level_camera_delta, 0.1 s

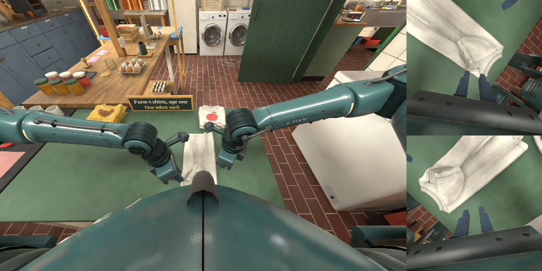R 75 432 241, -6 99 9, 42 -6 90, 22. L -84 443 195, 28 96 0, 38 -11 -92, 22. Base. Head 0 50. Camera 551, 0 77 64, 100 0 0

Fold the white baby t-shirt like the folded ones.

R495509471500484501500 L501509490507512504500 B500500500
